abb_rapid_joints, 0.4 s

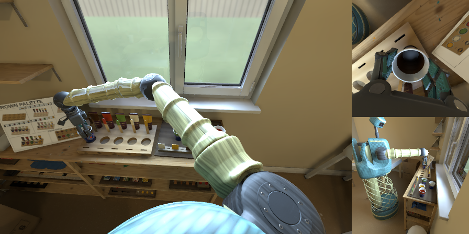R joints 93 11 74 64 99 78 -38, 904 66 121, 0 0 -100, 100 1 0, 71. Torso joints 668. Base. Head -37 42. Camera 117 -50 743, 60 -44 -67, -60 -80 0
MoveAbsJ [92.9,10.6,74.0,64.2,99.4,77.5,-38.3], vmax, fine, tool0;
g_MoveTo 71.0;
Set_torso [667.8];
Set_base [0.0,0.0,0.0];
Set_head [-36.6,42.0];

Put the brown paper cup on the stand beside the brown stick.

MoveAbsJ [92.9,10.8,74.0,64.4,99.4,77.5,-38.4], vmax, fine, tool0;
g_MoveTo 70.8;
Set_base [-0.1,0.0,0.0];
